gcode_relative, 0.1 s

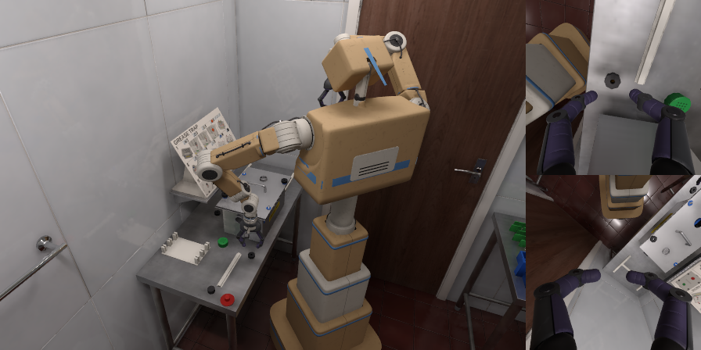R 349 -117 578, 0 0 -100, 9 100 0, 33, tips 0 -25 130, 0 24 130. L 136 373 82, 0 1 -100, 51 86 0, 46, tips 0 31 146, 0 -31 147. Base. Camera -884 747 1173, 77 -33 -55, -39 -92 0

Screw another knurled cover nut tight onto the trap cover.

T1 G91 G1 X0.0 Y0.0 Z0.0 A0.0 B0.0 C0.0 S32.4
T2 G91 G1 X0.1 Y0.1 Z-1.5 A0.0 B0.0 C0.0 S46.3
